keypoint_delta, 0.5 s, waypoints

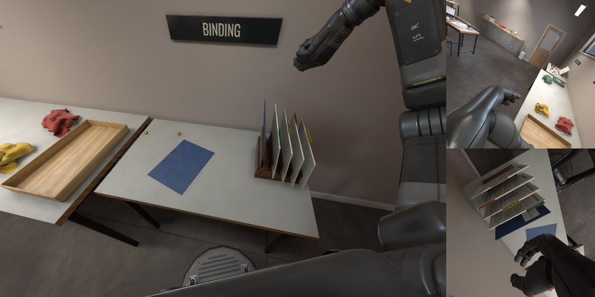R 244 146 529, -33 37 87, -15 89 -44, 20, tips 15 29 125, 23 65 125, 6 64 125, -10 40 66, -22 39 60. L -502 70 82, -42 47 78, 86 -6 50, 96, tips 15 12 123, 21 -106 124, 4 -106 125, -13 -107 122, -28 -104 102. Base. Head -10 48. Camera 1463, 0 74 67, 100 0 0

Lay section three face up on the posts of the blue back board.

R520542508567564488532541480t500500499i500500500m500500500r500500500l500500500 L500500500 B500500500
